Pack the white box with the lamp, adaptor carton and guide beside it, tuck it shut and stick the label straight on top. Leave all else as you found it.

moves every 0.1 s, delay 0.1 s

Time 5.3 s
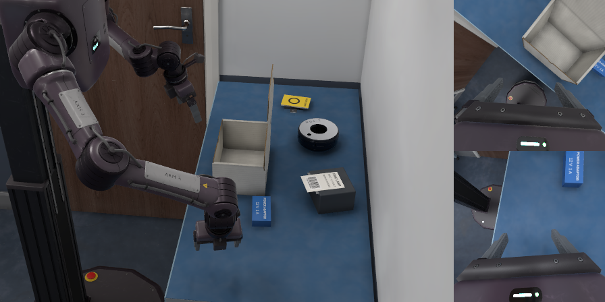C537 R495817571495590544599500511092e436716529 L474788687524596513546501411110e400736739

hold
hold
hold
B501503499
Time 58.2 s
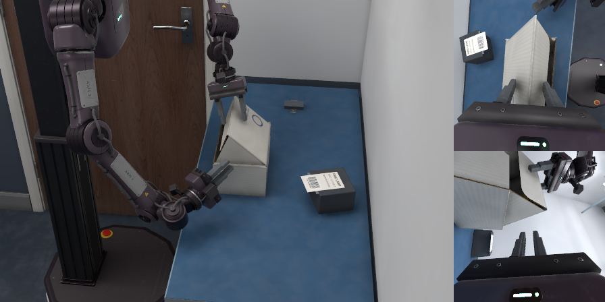C537 R507799632573469561461408500017e414752604 L508795680525589462406531511057e488703776

R536511492500512512500 L494514501498500486497
R538512493498511513500 L494514501498500486509
R540513494497511514500 L493514501499500488500
R541515496497510514500 L495512502499500490500
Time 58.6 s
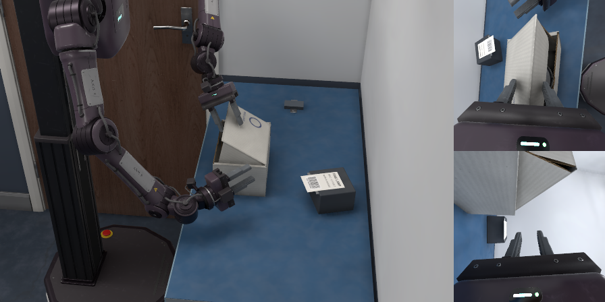C537 R524804629587486547480402507032e419749600 L506800680543581460414550510056e487707776

R542516498497508515500 L495509502500500496506
R541517500497507516500 L495505502501500506500
R538519504498505516500 L495503501501500512500
R535522508500502517500 L495504501501500514500
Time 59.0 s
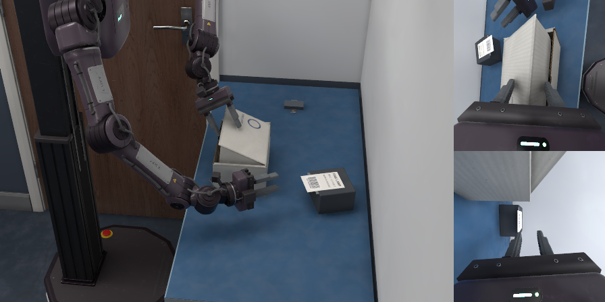C537 R543812629592508538504401511032e429747601 L504803680539583461412546510063e486709777

R528520509501500515500 L494505502502500515503
R520516508500499512500 L492505502502500517500
R511510506500499508500 L491505501502500517500e504498491
L491506501502500515500
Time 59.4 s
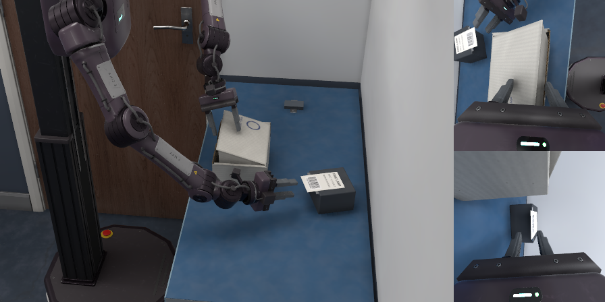C537 R553820632589524539522403510032e438745606 L502805681516592463403522511066e487708775

L493507501502500513500
L494507501501501512500
L496507501501501510500
L496507501501500509500
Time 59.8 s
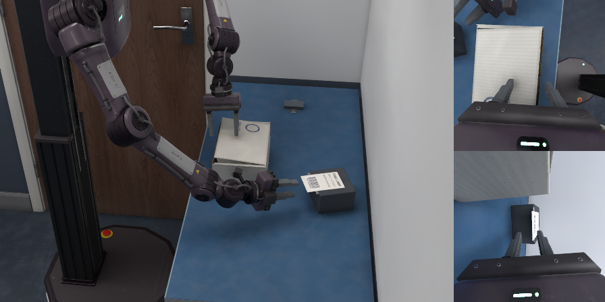C537 R552820632589524539522403510032e438745606 L500808681502594465401507512066e488709772

L497506501501500508500
L498505501501500505500
hold
L499501500
